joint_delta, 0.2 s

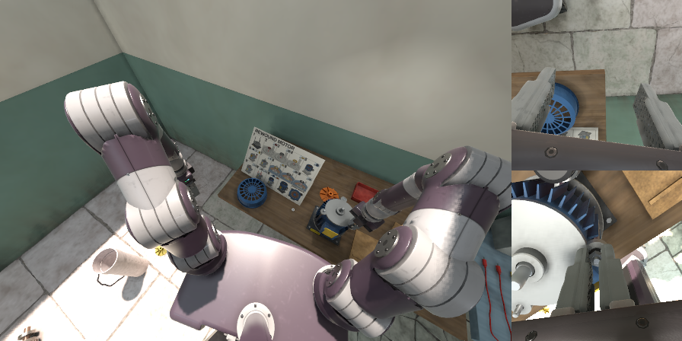R joints 25 18 40 108 0 14 -162, 336 -314 201, 0 0 -100, -67 -74 0, 12. L joints 42 6 25 122 1 26 -71, 269 378 297, 1 0 -100, 47 88 0, 80. Torso joints 849. Base. Camera 11 20 914, 55 16 -82, 27 -96 0

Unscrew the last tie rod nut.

R500500500500499501501515 B500500500
